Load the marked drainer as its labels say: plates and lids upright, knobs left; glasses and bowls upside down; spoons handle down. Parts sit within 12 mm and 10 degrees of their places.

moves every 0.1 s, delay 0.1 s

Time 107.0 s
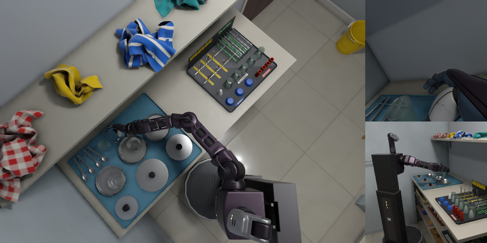C578 R403800291437550441431500573062t512502604i520577605m505577605r492534555l482533550e512763303

R497508495
R492518490
R487526486
R484529485
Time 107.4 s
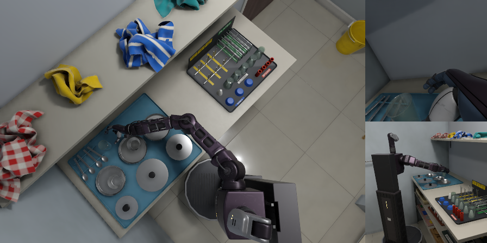C578 R402804290437550441431500573062t512502604i520577605m505577605r492534555l482533550e510765300

R483526484500501500500
R484521484
R486515485
R488509488
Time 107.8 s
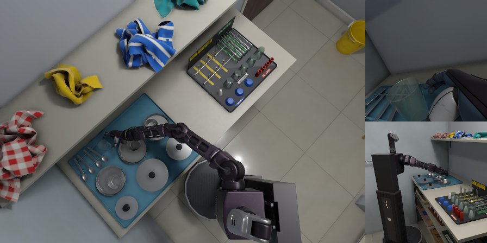C578 R395815283437550441431500573062t512502604i520577605m505577605r492534555l482533550e501769289

R493503492
hold
hold
hold
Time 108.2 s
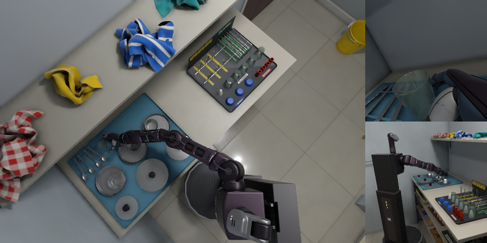C578 R391817280437550441432500573062t512502604i520577605m505577605r492534555l482533550e495768282

hold
Rt500506500i500495500m500495500
hold
Rm500495500
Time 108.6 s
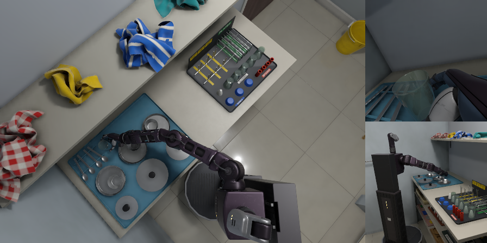C578 R391817280437550441432500573062t512502604i520577605m505576605r492534555l482533550e495768282

Rt500505500i500496500m500495500
Rt500505500i500495500m500495500
Rm500495500
Rt500505500i500495500m500495500
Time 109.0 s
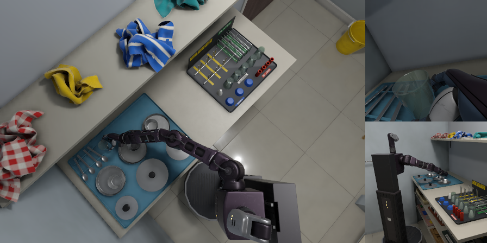C578 R391817280437550441432500573047t512509604i520570605m505569605r492534555l482533550e495768282

Ri500495500m500495500
Rt500499500i500495500m500501500
Rt501504500i500499500m500499500
Rt501509499i499498499m500497499r500500498l501500499
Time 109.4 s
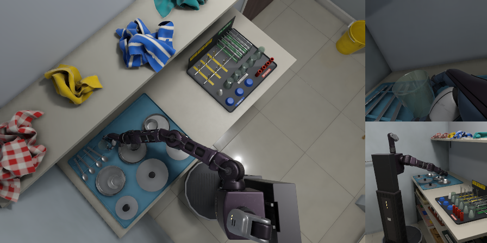C578 R391817280437550441432500573043t512510605i520566606m505566605r492534555l482533550e495768282

Rt501515498i499496499m500494498l501500498
Rt501513498i499495499r500500497
Ri500493500m500493499l501500498
Rr500500498l501500498
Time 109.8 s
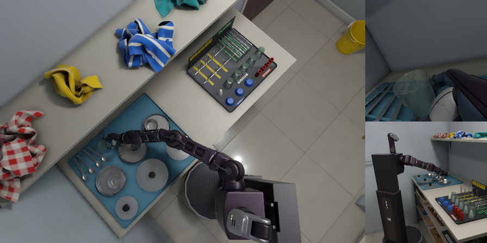C578 R391817280437550441432500573041t512512604i520566605m506566605r492534553l482533548e495768282

Ri500493499r500500498
Rt501513499r500500498l500500498
R501498499
R502489499r500500498l500500498
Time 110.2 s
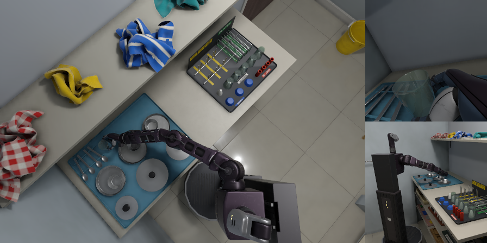C578 R391817280437550441432500573041t512512604i520565605m506565605r492533551l483533546e495768282

R502476499
R503463500
R507456500501499501500r500501498l500501499e516488528
R520462502507497503500e527494533
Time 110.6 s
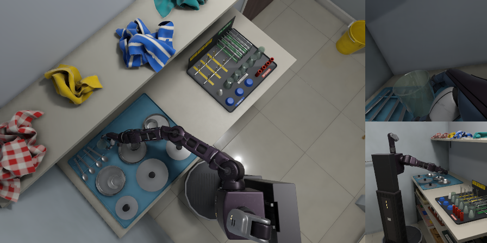C578 R391810281437550441432500573041t512511605i520565605m506565605r492533549l482533544e499767288

R534472506513496505500
R544484510516495506500
R548491511518494506500
R548497511518494506500
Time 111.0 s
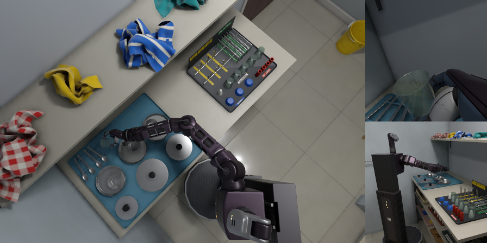C578 R400798283437555445430489570041t512511605i520565605m506565605r492534548l482534544e513767301

R548498513519495506500
R547498514519496505500
R547499515519497504500e543491519
R546500517519497503500
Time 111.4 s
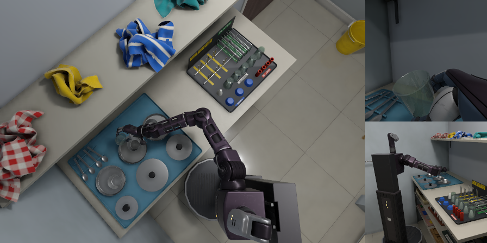C578 R421797290435563458427463558041t512511605i520565605m506565605r492534548l482534544e531768311

R546501518519497503500
R545501519519498502500
R544501519519498502500e536477511
R540501518518498501500e528468511
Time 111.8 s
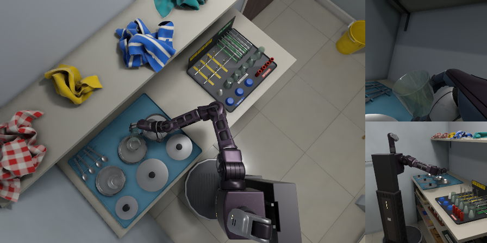C578 R439796298432569474428446544041t512511605i520565605m506565605r492534548l482534544e548762317

R535502515516498500500e525475507
R533502514514498500500e530491501
R537502519516499500500e542505495
R541500523519500500500
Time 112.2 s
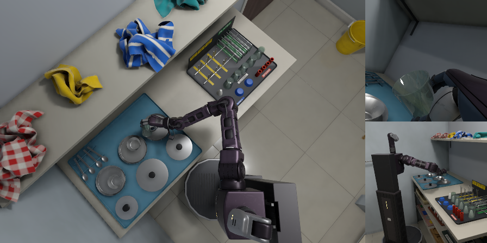C578 R454796305432572488428437528041t512511605i520565605m506565605r492534548l482534544e559753320

R544499525520500499500
R544499526520499499500
R543499526520499498500
R542499525520499498500
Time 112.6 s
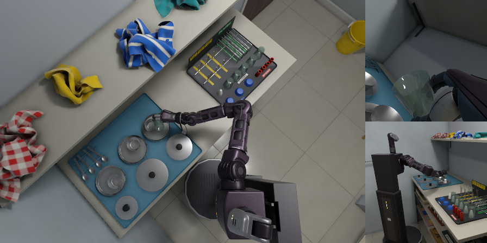C578 R470796315432573507427432510041t512511605i520565605m506565605r492534548l482534544e579757315

R541498525520498498500
R541499526520498497500e534549453
R542500526519499496500e523547453
R542500526519499495500e515535461
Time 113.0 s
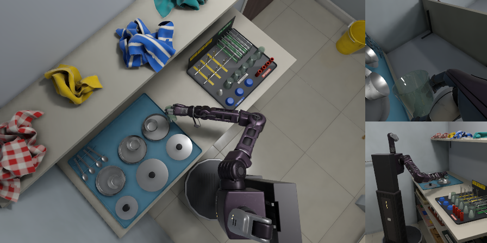C578 R488796327434571526425434489041t512511605i520565605m506565605r492534548l482534544e596770301

R542499526519499495500
R541498527519498494500
R542498528519498494500
R543497530519498493500
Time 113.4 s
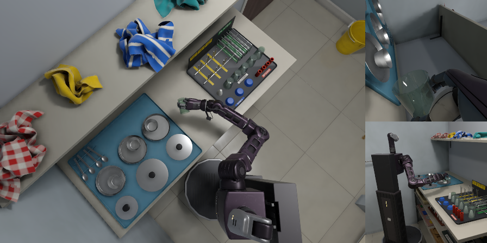C578 R505796339438566543422445471041t513511605i520565605m506565605r492534548l482534544e602780287

R543497530518498493500
R544496530518498492500
R544495531519498492500
R545495531519498491500
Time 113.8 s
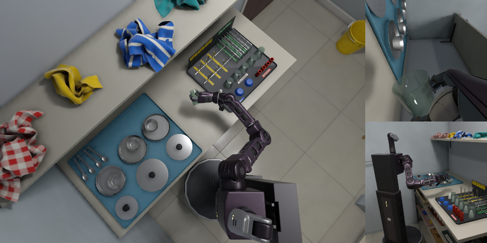C578 R523794352442559557419462457041t513511605i520565605m506565605r492534548l482534544e604780284

R544494531518498491500
R544493531517499491500
R541493528515499491500
R536493524513499492500
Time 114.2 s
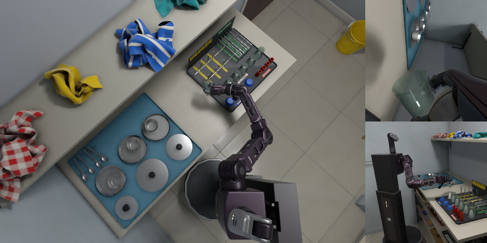C578 R542792365447549569417483447041t513511605i520565605m506565605r492534548l482534544e605777287

R528495518511499494500
R518496513508500496500
R509497506
hold
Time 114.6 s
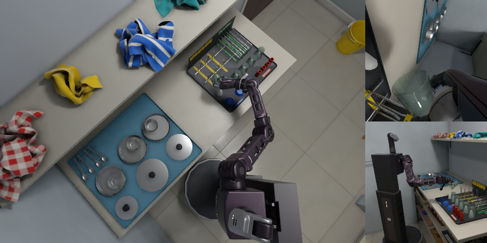C578 R554790374449542575417498445041t513511605i520565605m506565605r492534548l482534544e606773290

R499499499500500499500
Rt499514498i499495500r500501499l500501499
hold
R499507498
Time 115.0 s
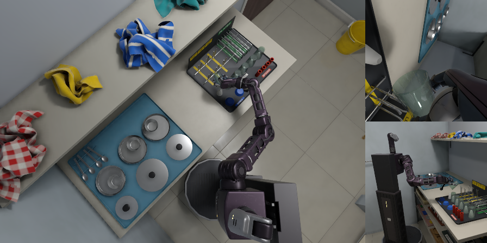C578 R555790374450542575417500445041t513511605i520565605m506565605r492534548l482534543e606772290

R499518498e492511499
R500527496t501513498r499501500
R502530494
R506523488
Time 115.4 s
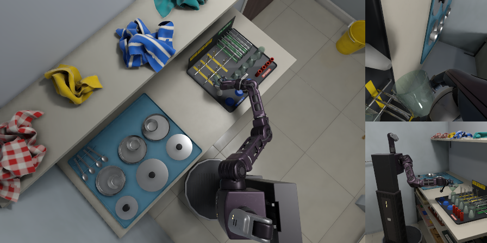C578 R555796374450542575417500445041t512512605i520566606m506565605r492535547l482535543e604776290

R510512482
R513506478
R513507478
R510511481
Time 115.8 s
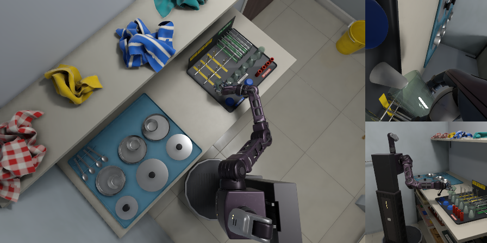C578 R559803368450542576417500445041t512512605i520566606m506565605r491536547l482535543e606780283

R507515486
R503515493
R499514500
R497510502
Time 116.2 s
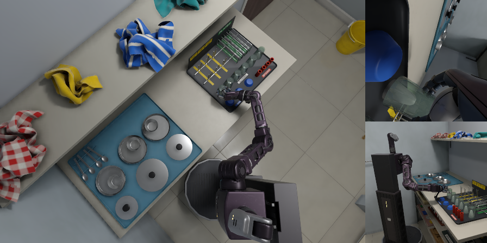C578 R562808363450542576417500445041t512512605i520566606m506565605r491536547l482535543e607782278

R497505501
hold
hold
Rt502509499i500496499m500496499
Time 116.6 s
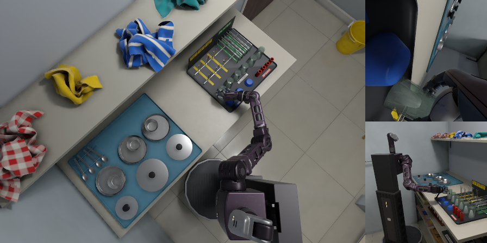C578 R562810363450542576417500445041t510512604i519566606m505565605r491536547l482535543e606783279

Rt501503500i500499500m500499500
Rt500499500i500502500m500501500
Rt501497500i500504500m500503500
Rt501495500i500506500m500506500
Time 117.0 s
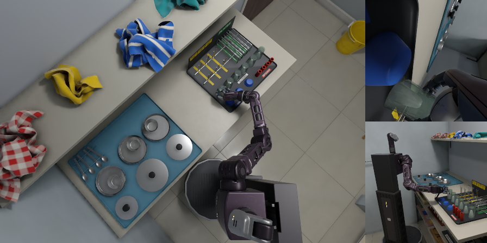C578 R562811363450542576417500445042t509511604i519566605m505565605r491536547l482535543e606783279

Rt503490500i500510500m500511500r500498503l501498502
Ri500507500m500509500r500498505l500498505
Rt502496500r500499504l500499503
Ri501501500r500500502l500500502
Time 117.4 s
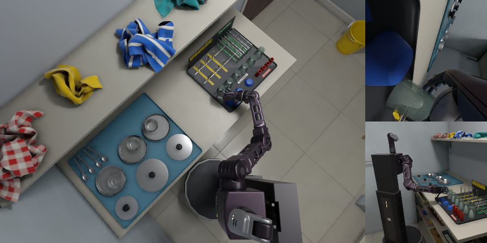C578 R561811364450542575417500445061t511502604i519576606m505575605r491534549l482533545e606783279

Rr500500502l501500501
Rt501501500
Rr500500503l500500501
R500498498r500500503l500500501
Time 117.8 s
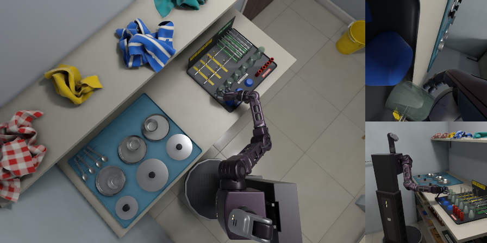C578 R561811364450542575417500445063t512501604i520577606m505577605r491534552l482533547e606783279

R503492494r500500504l500500501
R506484489r500500502l501500501
R509474484l501500501
R510468482l500500501e516491484
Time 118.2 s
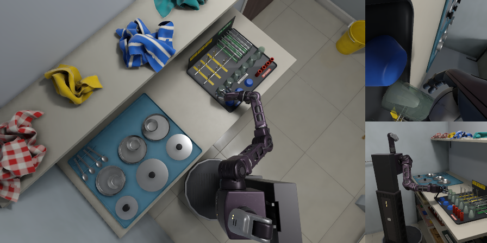C578 R563808362450542576417500445062t513502604i520577606m505577605r491534556l482533548e608782277

R509466484l500500501e515490487
R506468487l500500501e513489490
R504474490e510490494
R502481493
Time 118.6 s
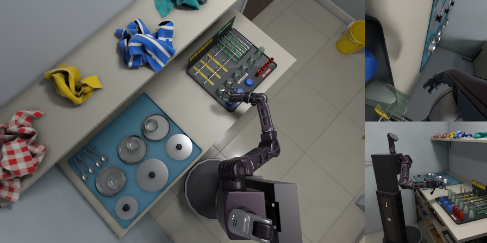C578 R567796356450543576417500445062t513502604i520577606m505577605r491534556l482533549e614778271

R501490496
hold
hold
hold
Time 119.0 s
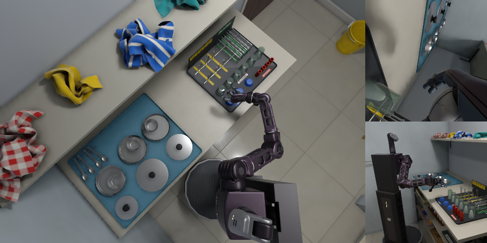C578 R568791354450542575417500445062t513502604i520577606m505577605r491534556l482533550e616776270

hold
hold
R497500500
hold
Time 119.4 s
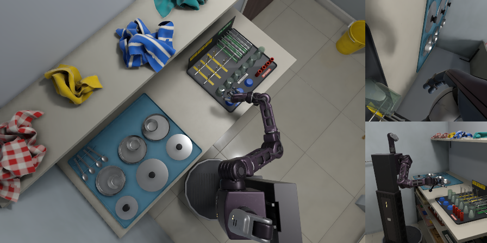C578 R568791354450542575417500445062t513502604i520577606m505577605r491534556l482533550e616776270

hold
hold
R491497498500501503500t500506500i500496500m500495500
R482495498499502507500t500513500i500489500m500488500
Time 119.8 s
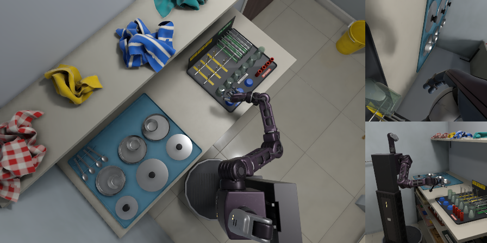C578 R567791355450542575417500445062t513502604i520577606m505577605r491534556l482533550e616776271

R472494498498503512500t500513500i500489500m500488500
R466493498497504515500t500512500i500489500m500488500
R462492497495505518500t500510500i500489500m500489500
R462491496494506518500t500501500i500498500m500498500r500500499
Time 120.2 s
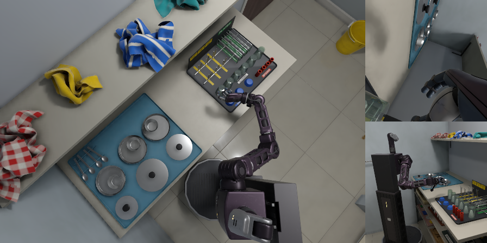C578 R558789354447537576416486448038t513515604i520565606m505564605r491534556l482533550e613781270

R463491495493506518500t500506499i499496499m500496499r500500498l500500499
R464492495492505518500t500503500i500497500m500498500r500500499l501500500
R465492495491505517500i500495499m500497499e480520497
R466493495490506516500i500497500m500498500r500500501l500500501
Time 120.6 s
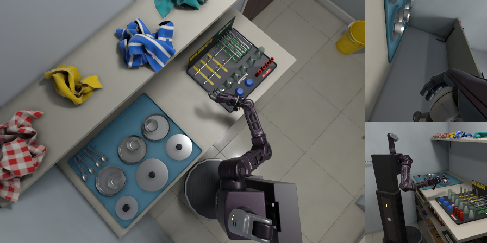C578 R543785353445531577418460458025t513521604i520559605m505558605r491534555l482533549e606789268

R467494494489505515500t500503500m500498500
R468494493488505515500t500499500i500501500m500501500
R468495492487505515500t500499500i500501500m500500501
R469496492487505514500t500499500
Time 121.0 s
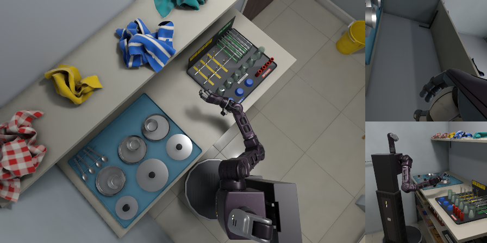C578 R532783351444531577426441470021t513523604i520556605m505556605r491534556l482533550e600795267

R469497492486504512500
R469497491485504512500i500499500
R470499491484504511500
R470500490484503510500
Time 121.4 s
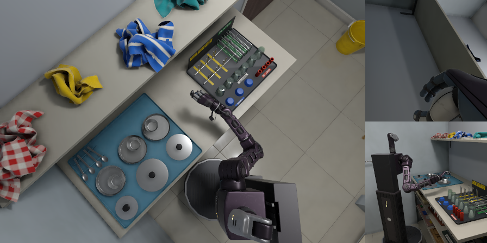C578 R519782348443535574437423488022t513522604i520557605m505557606r491534556l482533550e599795269

R470501489483503509500
R471502488482503508500
R471505487481503507500
R471506487481502506500
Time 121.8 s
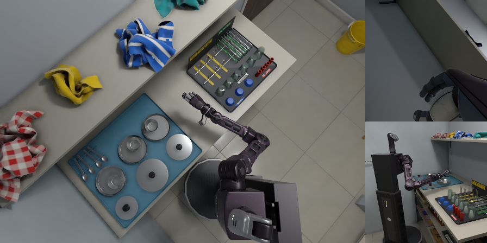C578 R507782344441544567448415509022t513522604i520556605m505557606r491534556l482533550e604783282

R471507486481501504500
R471507484480501503500e483487528
R471509482480501502500e480489527
R472510481480501501500
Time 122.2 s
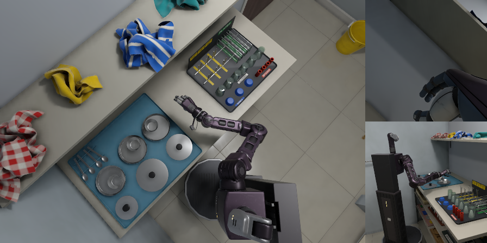C578 R495786338438558554456418537022t513522604i520556605m505557606r491534556l482533550e598778293

R473511481480500499500
R473511479480499498500
R473512477481498497500
R474513476481498495500e472490521
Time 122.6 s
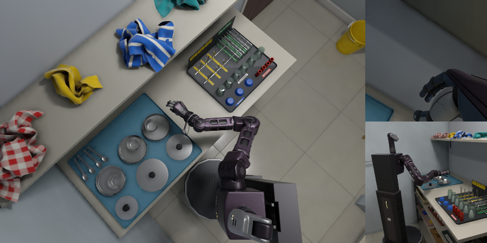C578 R484791330439570536456432558022t513522604i520556605m505557606r491534556l482533550e589776302

R475514476481498493500e471487521
R476514474482498492500e469487520
R477515473482497491500e468487518
R479515472483497490500e467485517
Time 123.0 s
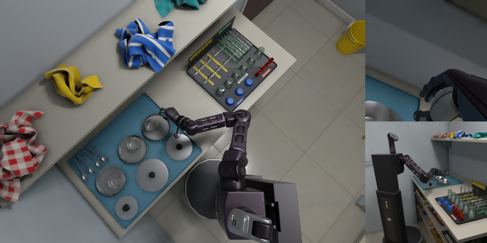C578 R474797320444582514449453572022t513522604i520556605m505557606r491534556l482533550e577772309

R481514474485497489500
R485512476488497489500
R489509481491497491500
R493506487494497494500
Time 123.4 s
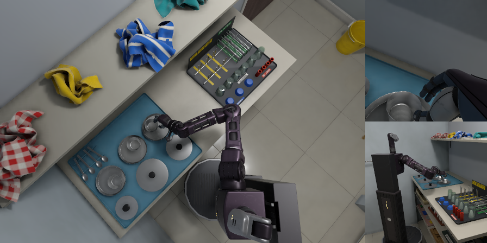C578 R467803309457590494441477578022t513522604i520556605m505557606r491534556l482533550e564766315

R496503493
hold
R500500498499500500500
hold
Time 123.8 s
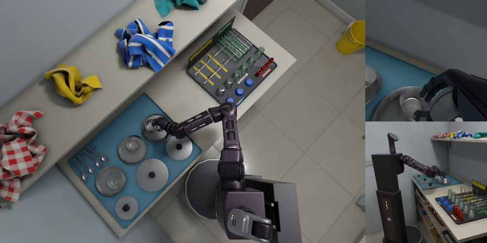C578 R465805305462592488438484577022t513522604i520556605m505557606r491534556l482533550e560765316

R500500499500500500500
hold
R499501499
R498508497
